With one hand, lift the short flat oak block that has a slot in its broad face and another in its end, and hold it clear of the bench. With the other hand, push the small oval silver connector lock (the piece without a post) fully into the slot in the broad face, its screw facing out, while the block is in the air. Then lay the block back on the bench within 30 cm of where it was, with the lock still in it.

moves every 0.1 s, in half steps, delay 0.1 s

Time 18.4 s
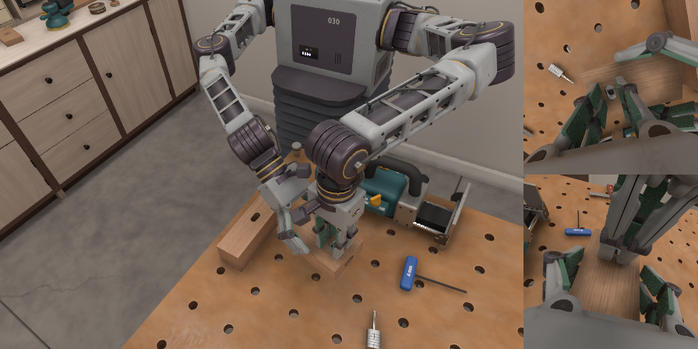C545 R512656362553563443427500432090e454622493 L517650356503600501431501572025e595594419

R497518499 L526462478e488492503
R494532490498500501500 L543454460e485494503
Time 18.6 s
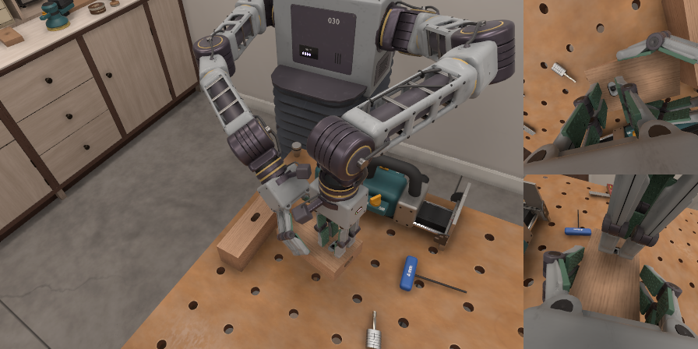C545 R511657362553563443427500432090e454623493 L518647355503600501431501572025e595593419

R490542485 L554452451e478498500
R488550482499500503500 L556458450
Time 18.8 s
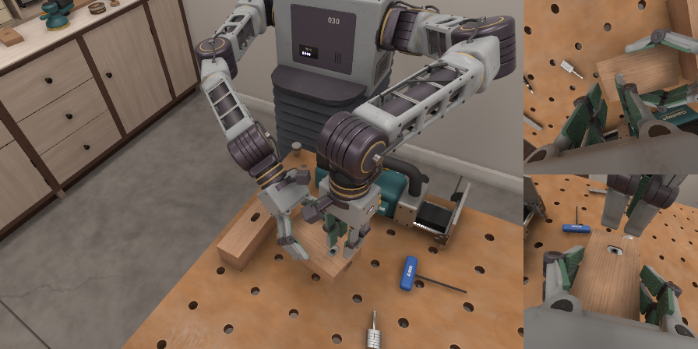C545 R511660361553563443427499432090e456624493 L523642350502600501431501572025e595592420

R487550480498500504500 L547462458
R490544485 L530472473
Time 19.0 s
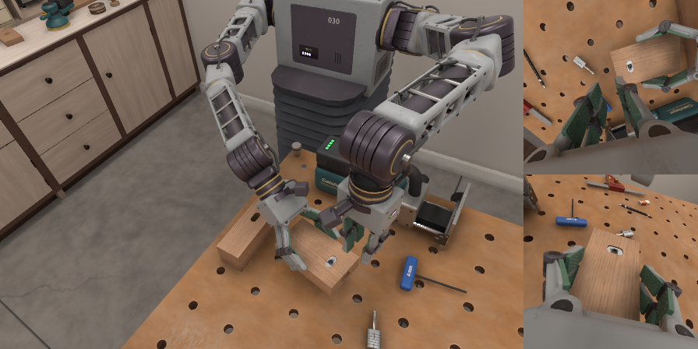C545 R510666358552564443427499432090e460628491 L529638344502600501431500572025e594592420

R493536493 L517484489
R497522502 L507492500
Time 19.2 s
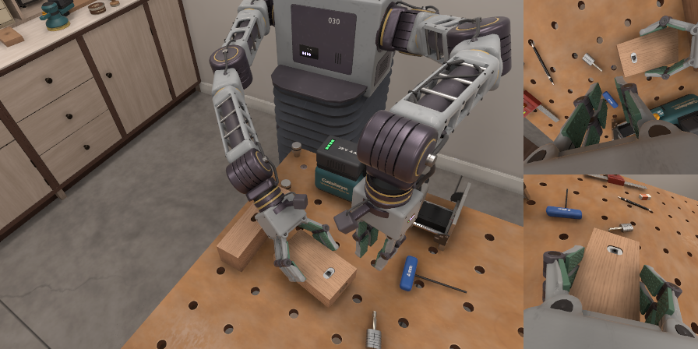C545 R509672355552564443427498431090e466630490 L532635340502600502431500572025e592592420

R498512508
R498504508
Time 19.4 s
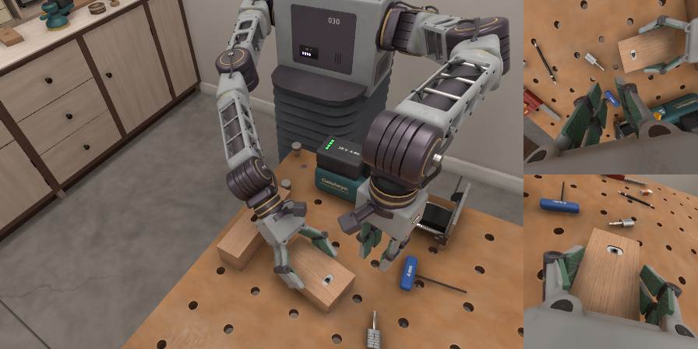C545 R508676354552564443427498432090e469632489 L533635340502600501431501572025e592592420

hold
R500498507
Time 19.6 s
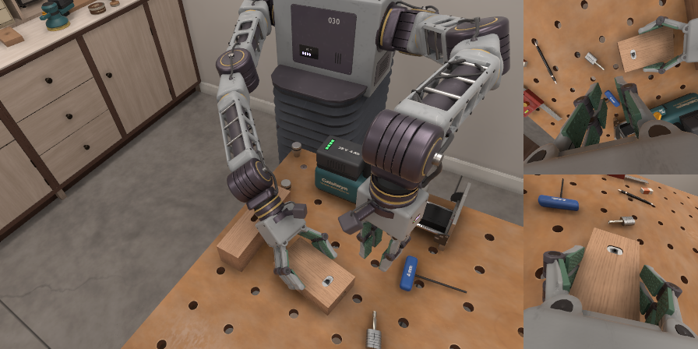C545 R508677354552563442427497432090e469632489 L533635340503600501431501572025e592592420

R501498509
hold
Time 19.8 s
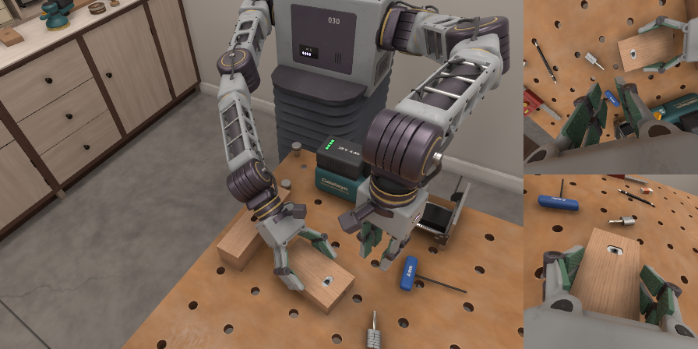C545 R508677354552563442427497432090e470632489 L533635340503600501431501572025e592592420

hold
R499494510
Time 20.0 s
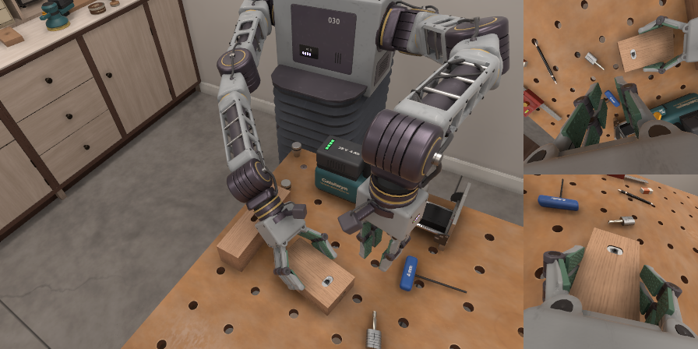C545 R508677354552564442427498432090e470632489 L533635340503600501431501572025e592592420

hold
hold
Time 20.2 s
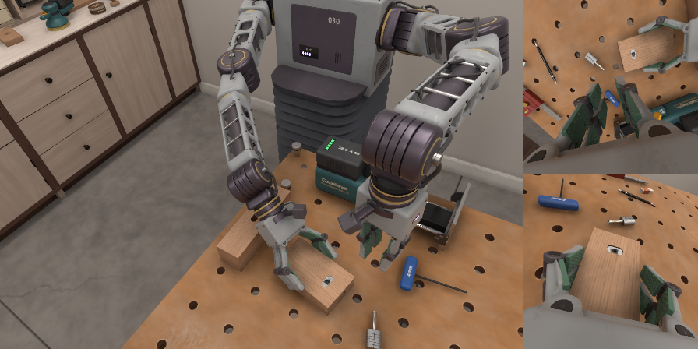C545 R508677355552564442427498432090e469632489 L533635340503600501431501572025e592592420

hold
hold
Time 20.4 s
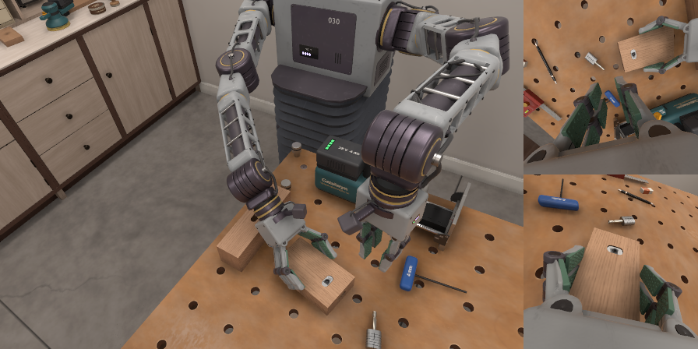C545 R508677355551564443427498432090e469632489 L533635340503600501431501572025e592592420

hold
L500496504
hold
R499494510500500500520
R500496507
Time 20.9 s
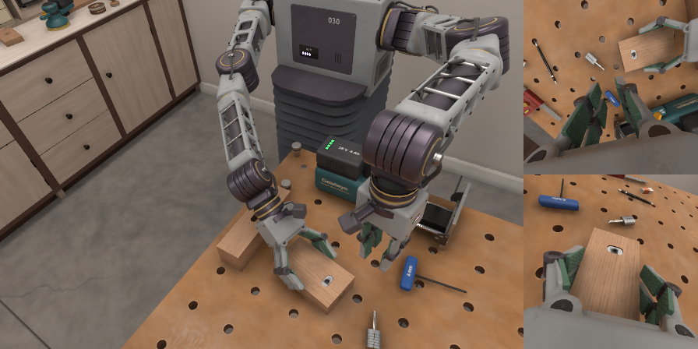C545 R508677355552564443427498432090e469632489 L533635340503600501431501572025e592592420

hold
R503498508
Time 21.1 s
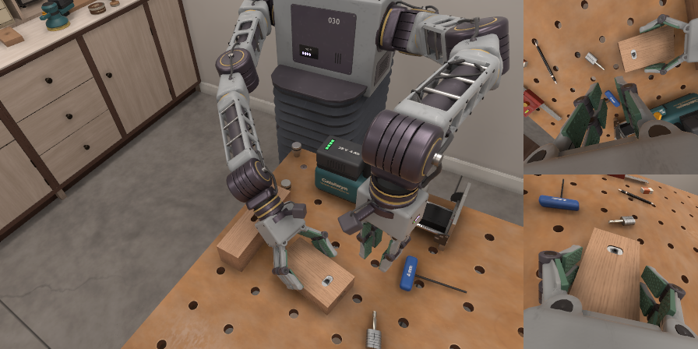C545 R508677355552564443427498432101e469632489 L533635340503600501431501572025e592592420

hold
R500496507
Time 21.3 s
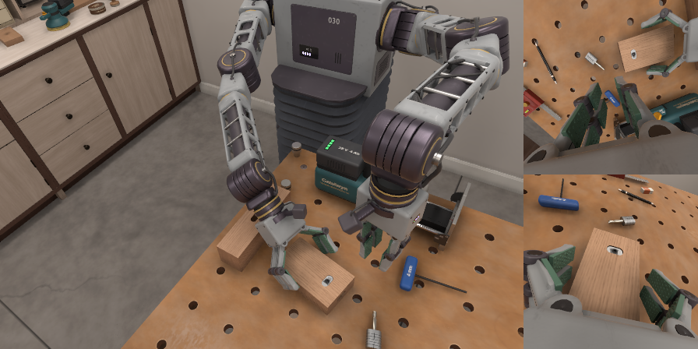C545 R508677355552564443427498432110e470632489 L533635340503600501431501572025e592592420

R498494508
R498490511
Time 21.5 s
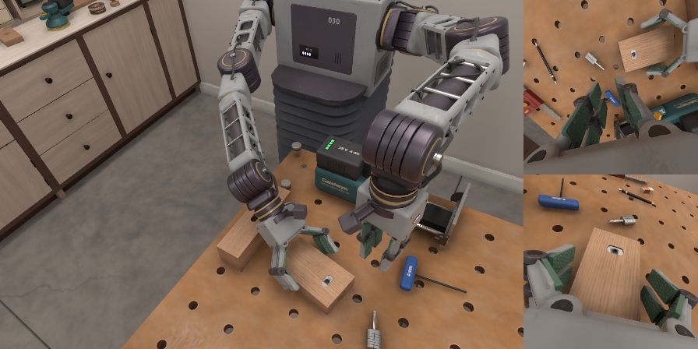C545 R508677354552564443427498432110e470632489 L533635340503600501431501572025e592592420

R494486513
R492472517
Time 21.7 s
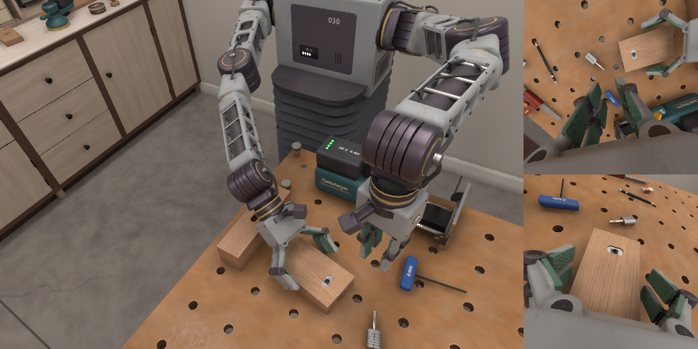C545 R508677355552564443427498432110e469632489 L533635340503600501431501572025e592592420

R487458520
R483444525
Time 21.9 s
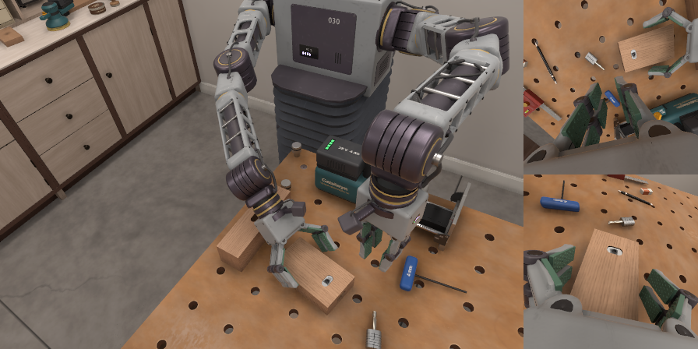C545 R507675355551564443427498432110e466631490 L533635340503600501431501572025e592592420

R481434529
R477426531
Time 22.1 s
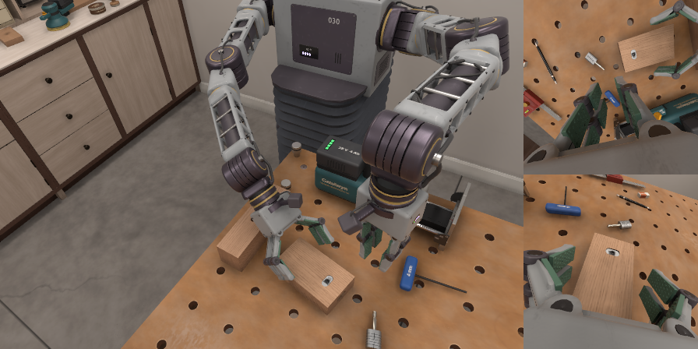C545 R506669357551564442427497432110e460629491 L533635340503600501431501572025e592592420

R477426531
R483438525
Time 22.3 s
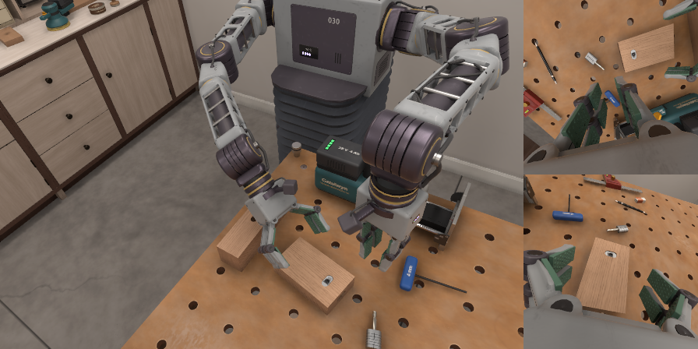C545 R503662360551564442427497432110e454625494 L533635340503600501431501572025e592592420

R489454519
R494476513
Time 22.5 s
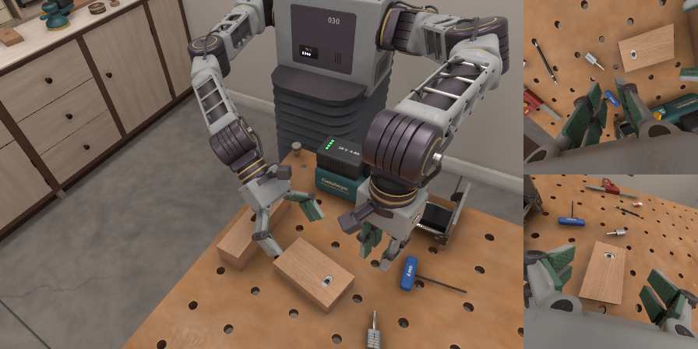C545 R501655363551564442427497432110e449622495 L533635340503600501431501572025e592592420

R497488507
R500496504
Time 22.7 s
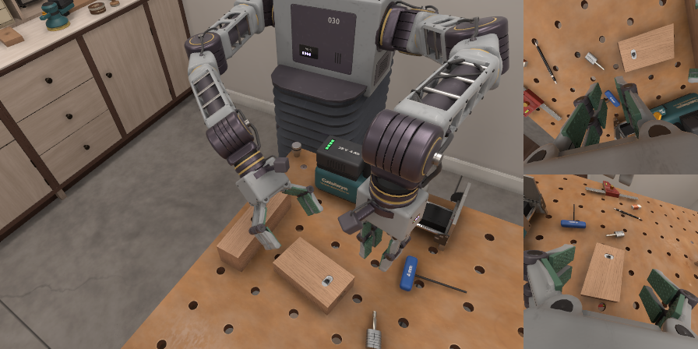C545 R500653364551564442427497432110e448621496 L533635340503600501431501572025e592592420

hold
hold
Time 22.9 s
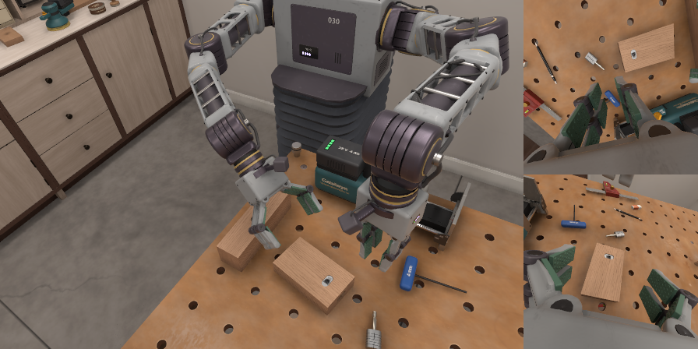C545 R501652364552564443427498432110e448621496 L533635340503600501431501572025e592592420

hold
hold
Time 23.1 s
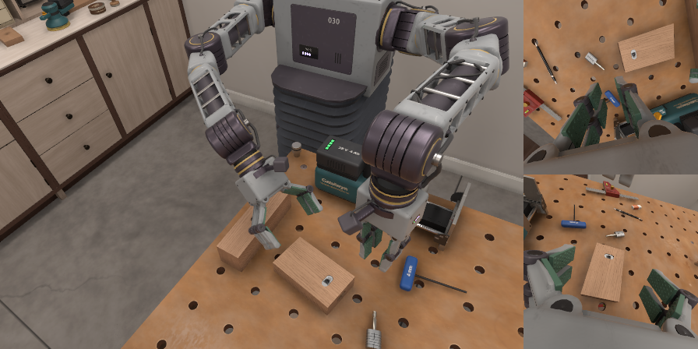C545 R501652364552564443427498432110e448621496 L533635340503600501431501572025e592592420

hold
hold
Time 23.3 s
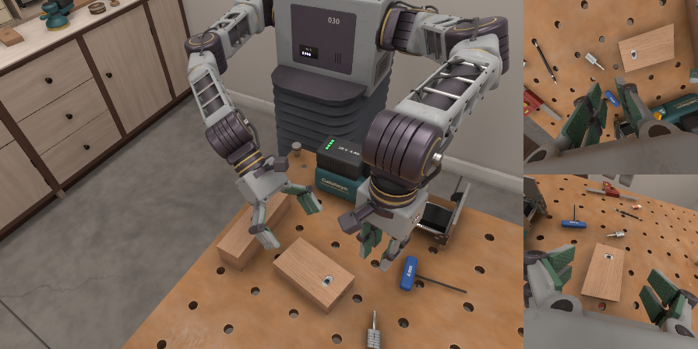C545 R501652364552564443427498432110e448621496 L533635340503600501431501572025e592592420

hold
hold
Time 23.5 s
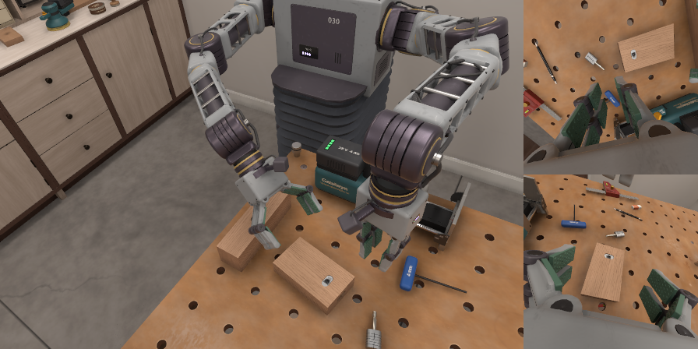C545 R500653364552564443427498432110e448621496 L533635340503600501431501572025e592592420

done
